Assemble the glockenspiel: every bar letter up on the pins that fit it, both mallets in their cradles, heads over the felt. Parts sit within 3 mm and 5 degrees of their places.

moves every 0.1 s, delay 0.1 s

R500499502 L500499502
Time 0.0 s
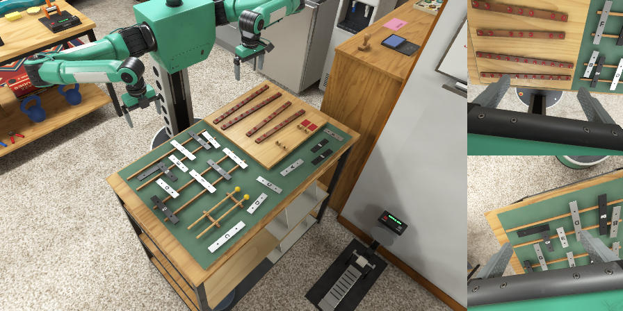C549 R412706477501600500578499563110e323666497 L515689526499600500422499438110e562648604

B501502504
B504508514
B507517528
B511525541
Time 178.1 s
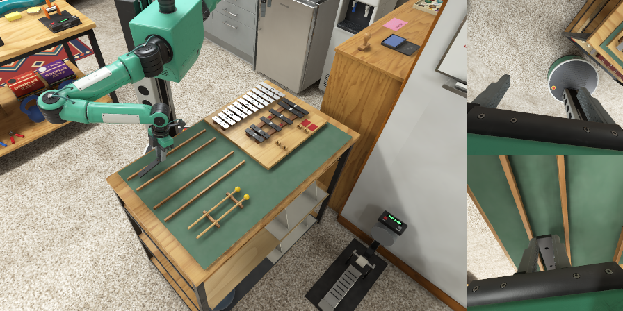C549 R422748464489599490569500427022e337686469 L540689666500600499467499405110e502670742

R503478503514500486500
R503479503514500486500
R502481503514500486500
R503481502513500485500
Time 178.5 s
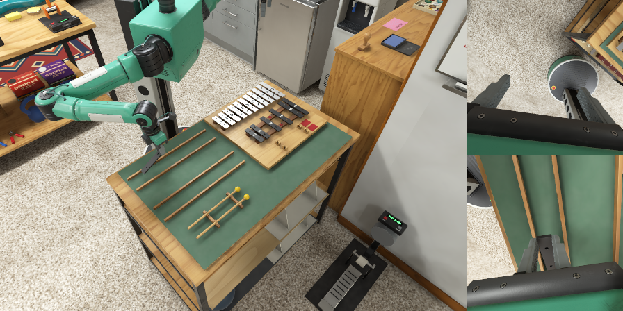C549 R424739466510599510569501427022e329691479 L540689666500600499467499405110e502670742

R504482501513500485500e493517514
R506483499514500486500e497519508
R508485498514500486500
R510487496513500486500
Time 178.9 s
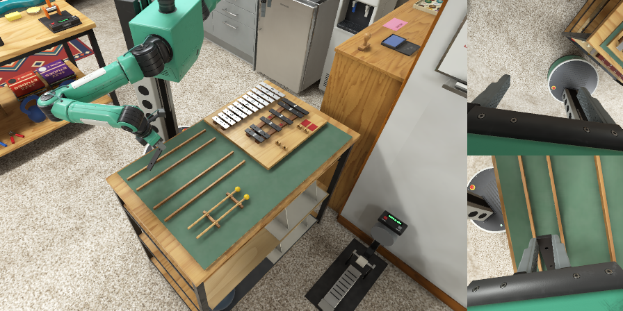C549 R426732466530591529569500428022e326698485 L540689666500600499467499405110e502670742

R512488494513500486500
R514489492513500486500
R515491490514500486500e509517493
R516493489514500486500
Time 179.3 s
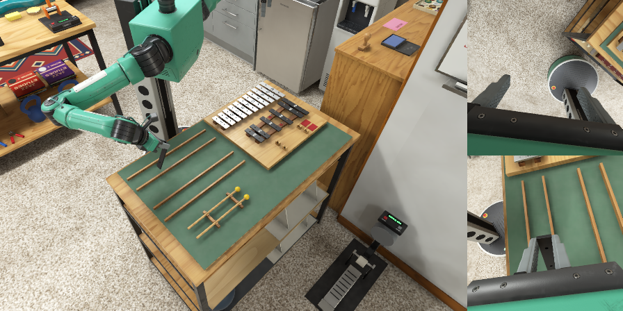C549 R432727463547575546569501428022e328703485 L540689666500600499467499405110e502670742

R517495489513501485500
R517497489513501486500
R516499490513500486500
R515500491512500486500
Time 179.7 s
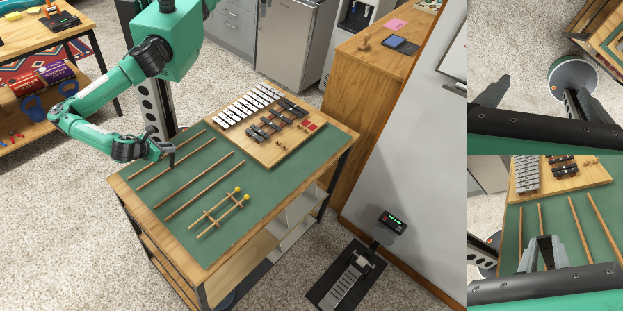C549 R439725458561553559569501428022e332709481 L540689666500600499467499405110e502670742

R514502492512501487500e512519495
R512504493511500489500
R509506495509500490500
R506508497506500492500
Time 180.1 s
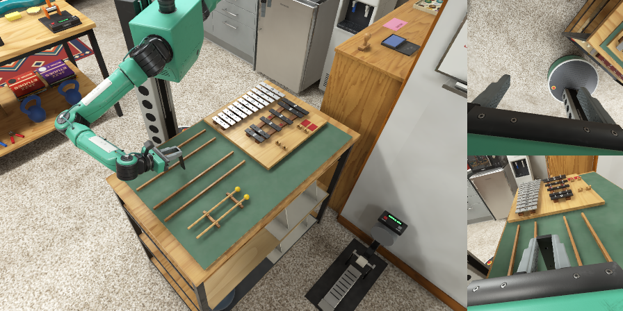C549 R445727454568530567570501428022e337716478 L540689666500600499467499405110e502670742

R504510498505501494500
R502509500
R500508500
R499506500
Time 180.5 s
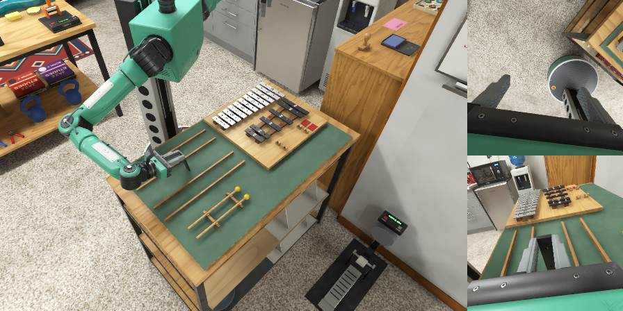C549 R447731454571521568569500428022e339720478 L540689666500600499467499405110e502670742

R499504501
R499502501
hold
hold
R498503499500499501508
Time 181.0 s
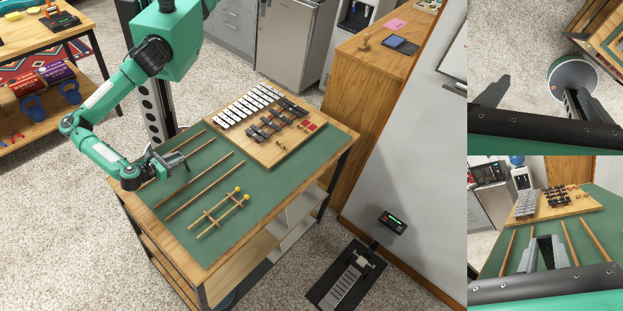C549 R447732453571520568569500428022e339720478 L540689666500600499467499405110e502670742

R495503497
R493504495
R491505493
R489506491
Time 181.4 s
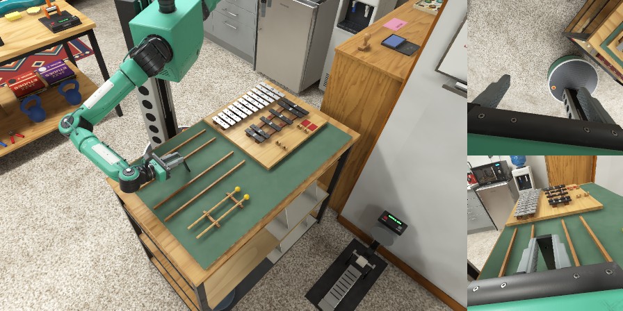C549 R446732452570520568570500428023e340720478 L540689666500600499467499405110e502670742

R488507490499500501508e500502501
R488508491
R489509491499500502500
R489510491494500506500
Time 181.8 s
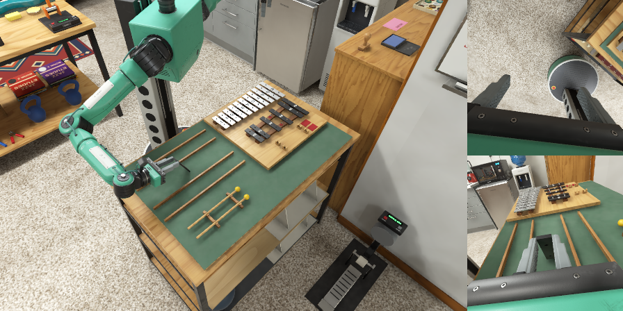C549 R441735448570520568570500428024e340720478 L540689666500600499467499405110e502670742

R488511490489500511500
R489510491487500513500
R489511491487500514500
R489512491487500513500e497486497
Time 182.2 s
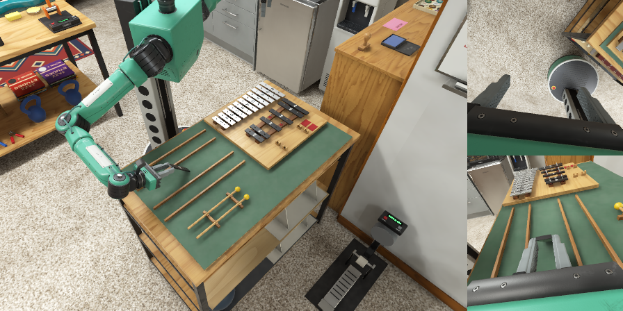C549 R437739443567537565570500428024e338715477 L540689666500600499467499405110e502670742

R490512492487500513500e497488498
R491513493487500513500e498488497
R492514493487500513500
R492514494487500513500
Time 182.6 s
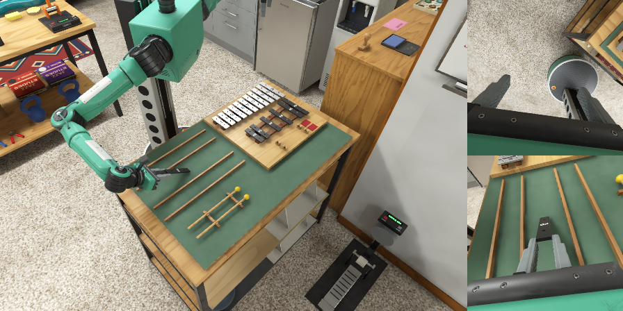C549 R433745440558560555569500428024e337709476 L540689666500600499467499405110e502670742

R493515495487500514500
R494515496487500514500
R495515496488499513500
R496513497490499511500e501492496
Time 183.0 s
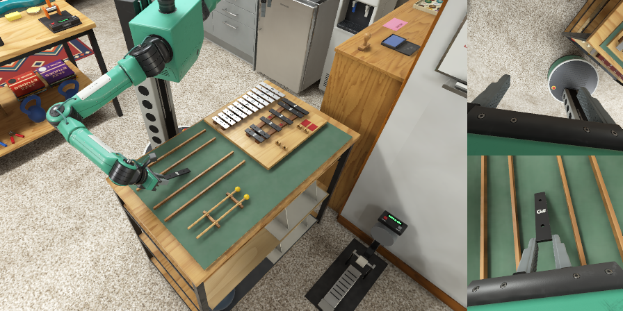C549 R430752437544579542569500428024e336703474 L540689666500600499467499405110e502670742

R497511499491500509500
R498509499492500507500
R498507500494500506500
R498505500496500505500
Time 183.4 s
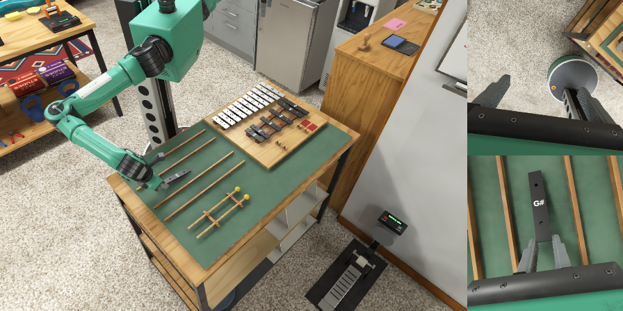C549 R429757436532590531570500428024e337700472 L540689666500600499467499405110e502670742

R499504501496500504500
hold
hold
R499499500
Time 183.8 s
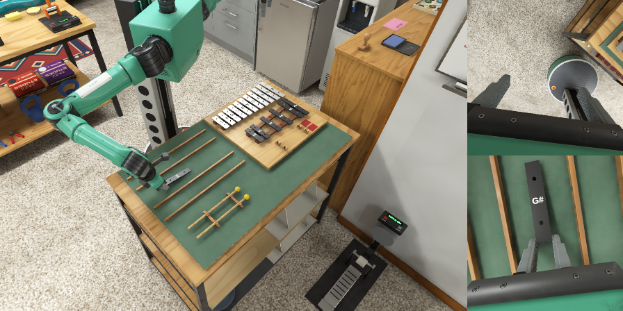C549 R429759436527593526569500428023e337698472 L540689666500600499467499405110e502670742

hold
R499500500500500500510
hold
R499499501
hold
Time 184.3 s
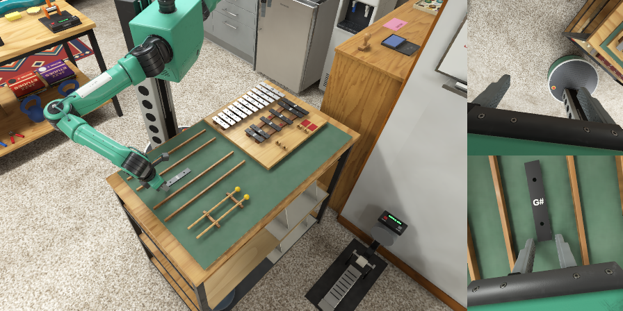C549 R429759436527593526569500428033e337698471 L540689666500600499467499405110e502670742

hold
R499496501
R501491502499500500500
R506485506496500504500
R512481512491500509500e509493490
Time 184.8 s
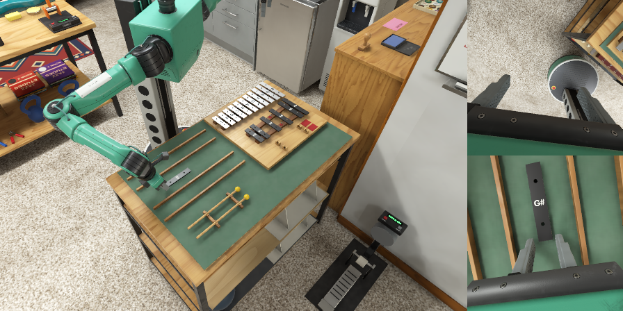C549 R429757436527593526569500428033e337697472 L540689666500600499467499405110e502670742

R518479517488500513500
R520480519486500514500
R517484518487500513500
R513488515490500510500
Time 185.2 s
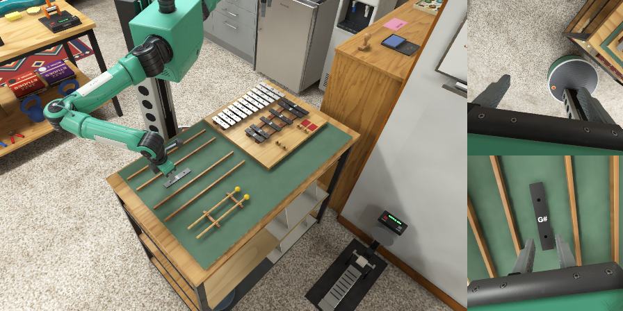C549 R435749442510599510569500428033e342693466 L540689666500600499467499405110e502670742

R507493508494500506500
R502497503
hold
hold
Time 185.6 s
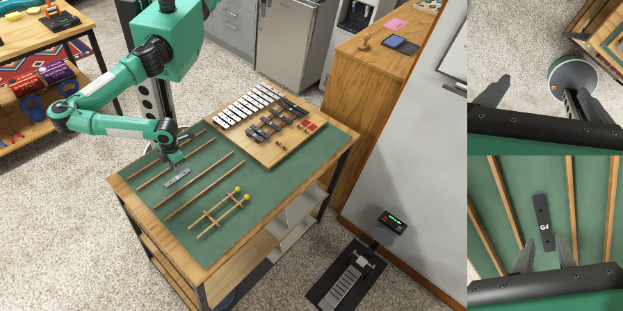C549 R439746446500600500569500428033e348689461 L540689666500600499467499405110e502670742

R501507502
R502514503
R501521503501499500500e505500497
R501524502e504500497
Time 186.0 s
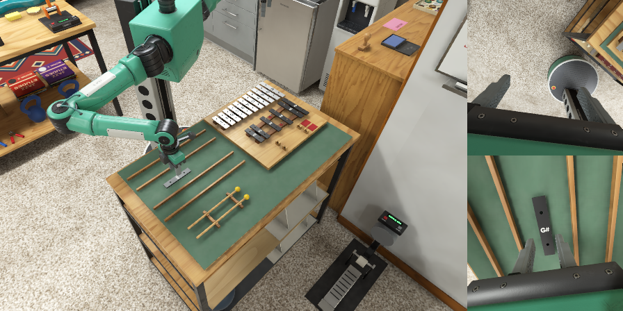C549 R439749446500600500569500428033e348689460 L540689666500600499467499405110e502670742

R500523501e502501498
R499519501
R499512501
R499506501
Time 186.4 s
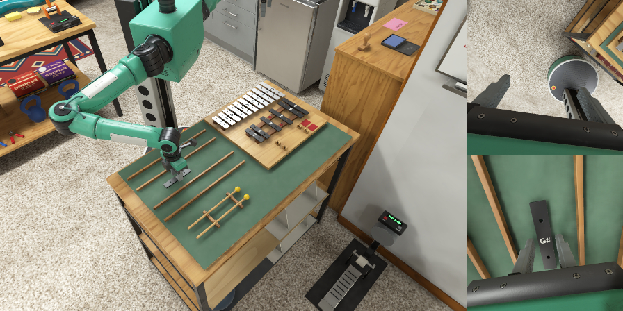C549 R440759447500600501570501428033e350689459 L540689666500600499467499405110e502670742

R500502501
hold
hold
R499500501500500500481
hold
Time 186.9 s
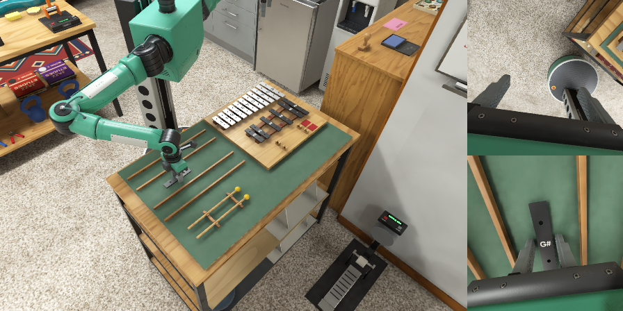C549 R440761447500600501570500428033e350689459 L540689666500600499467499405110e502670742

hold
hold
R499499501
R499491501
R501480502500501500500
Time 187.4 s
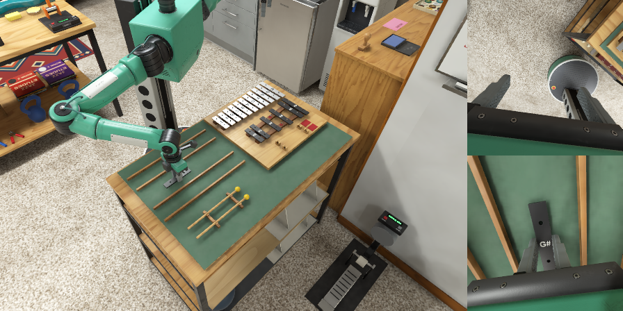C549 R440761447500600500570500428023e350689459 L540689666500600499467499405110e502670742

R507464505500503500500
R515455511500506500500e512501492
R530464522500511500500e527499482
R544479532500515500500
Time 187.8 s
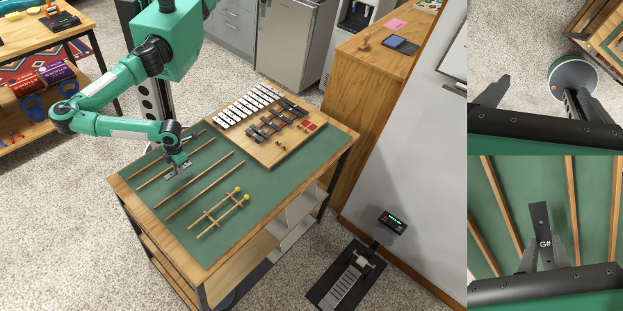C549 R443748449501600501566500425023e351689458 L540689666500600499467499405110e502670742

R551491537500517500500
R552497539500519500500
R551499539500521499500
R552499539500523499500
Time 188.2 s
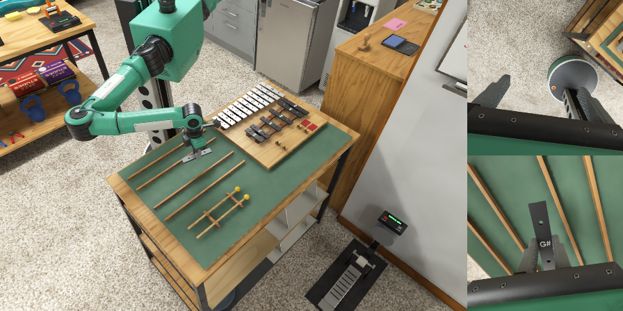C549 R463742463500600500546500411023e372684446 L540689666500600500467499405110e502670742

R552500539500524499500e572483486
R552500538500526499500e573483491
R552499538500527499500
R551500539500527499500
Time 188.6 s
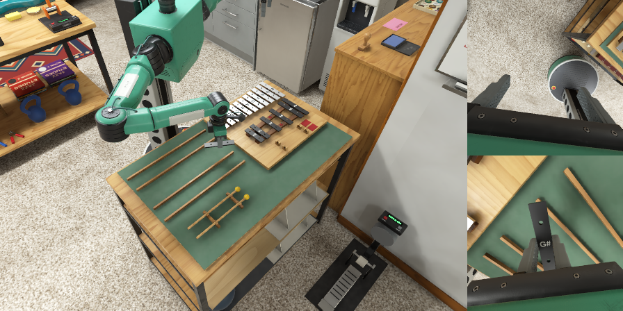C549 R485742479500600500512500401023e402677440 L540689666500600499467499405110e502670742

R551499539500527499500
R551499538500527499500
R551499538500525500500
R551499538500524499500e564494522
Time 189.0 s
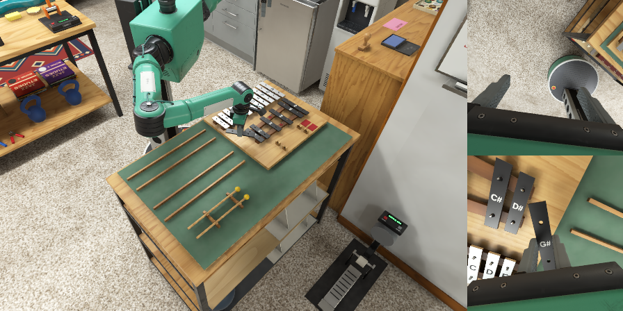C549 R507742495500600500473500404023e433674443 L540689666500600499467499405110e502670742

R551500538500522499500e561496526
R550502537500520499500e557498529
R549504537501518499500e555501533
R546506534500516499500
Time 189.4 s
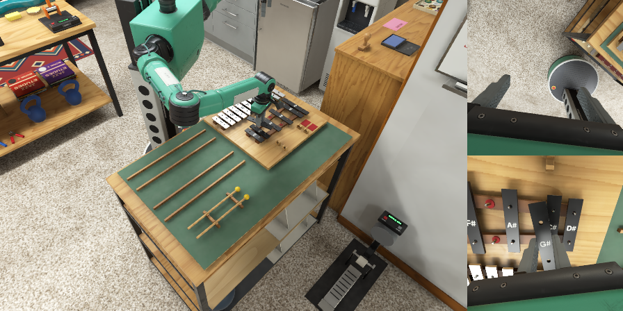C549 R529743511499600500444499417023e459672454 L540689666500600499467499405110e502670742

R537506527500512499500
R525506518500508499500
R512502508500505499500
hold
